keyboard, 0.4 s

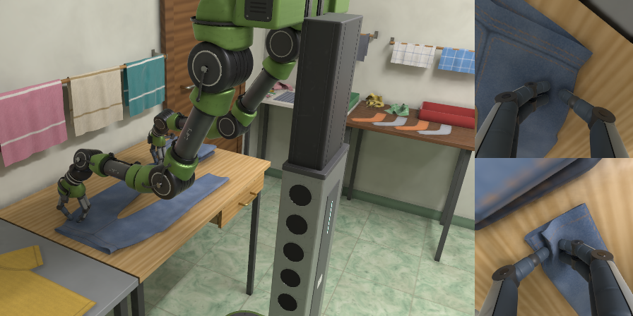R -320 814 1731, 0 100 0, 64 1 -77, 13, tips 0 -16 144, 12 15 145, -12 14 145. L -525 814 1254, 0 100 0, -100 0 4, 13, tips 0 16 144, 12 -14 145, -12 -14 145. Base. Camera 1631, 2 41 91, 100 -5 0

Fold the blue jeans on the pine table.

R> a1 r1 x13 thumb 0 23 -8 index 0 -18 -5 middle 0 -18 -6 L> x13 thumb 0 -18 -7 index 0 15 -5 middle 0 16 -5
